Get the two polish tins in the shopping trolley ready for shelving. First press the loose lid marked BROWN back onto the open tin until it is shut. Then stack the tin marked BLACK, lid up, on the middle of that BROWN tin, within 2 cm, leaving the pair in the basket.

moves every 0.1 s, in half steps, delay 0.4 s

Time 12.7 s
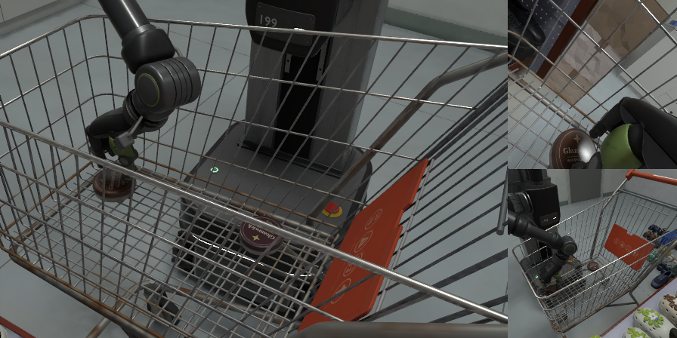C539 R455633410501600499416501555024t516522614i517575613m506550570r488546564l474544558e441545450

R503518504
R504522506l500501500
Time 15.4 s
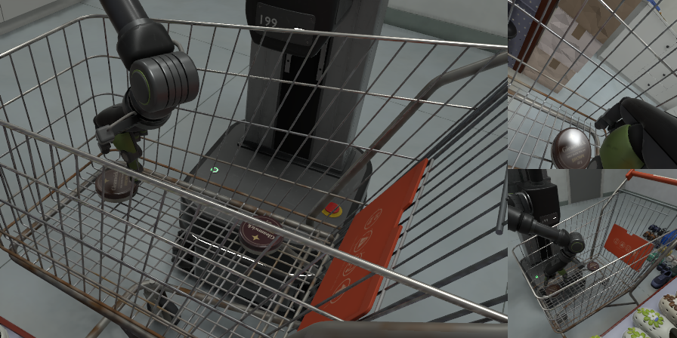C539 R460625405501600499437501577052t516504614i517595611m506550571r488546564l474544558e445545445

R550498464500560500500
R552498469500560500500
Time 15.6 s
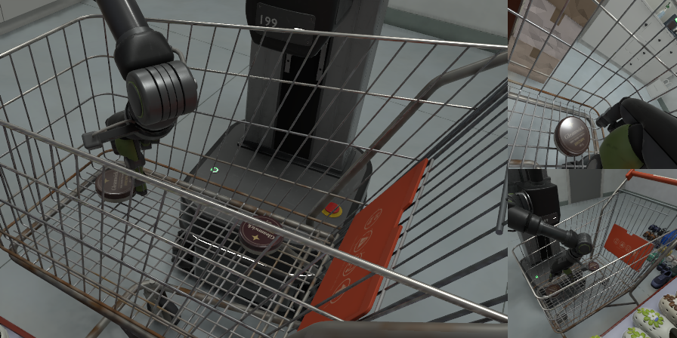C539 R464624400500600499455501589059t516499613i517598610m506550571r488546564l474544558e449547440

R555498473498560499500
R557498478498560499500
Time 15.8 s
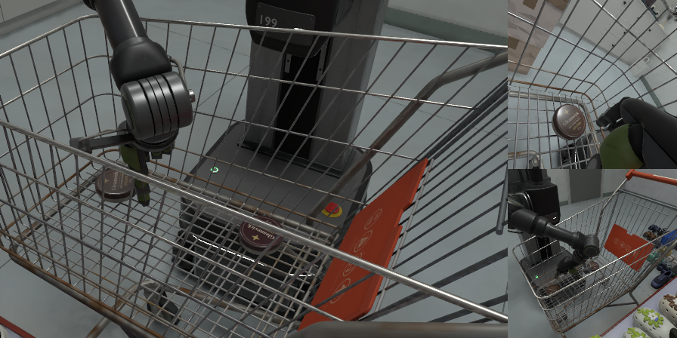C539 R469624396500600500474500597060t516498613i517598610m506550571r488546564l474544558e453549436

R559498484498560499500
R560498486500558500500
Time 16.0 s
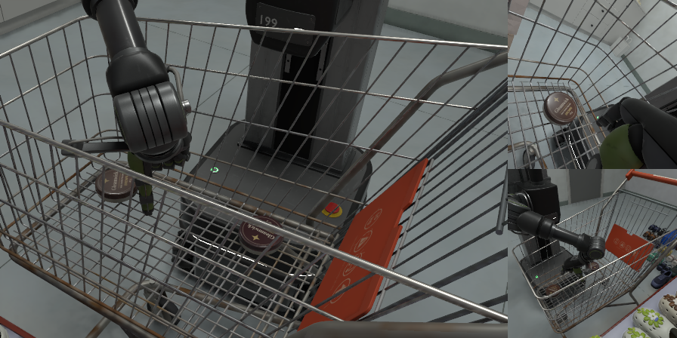C539 R474624392500600500496500600060t516498613i517598610m506550571r488546564l474544558e456552433

R560498491500558500500
R562498494500560500500
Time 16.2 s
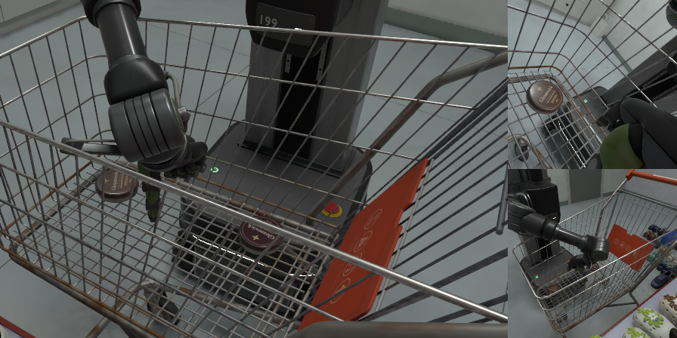C539 R479624389500600500518500598060t516498613i517598609m506550571r488546564l474544558e458554431

R561498498498560499500
R559498501498560499500e470494521
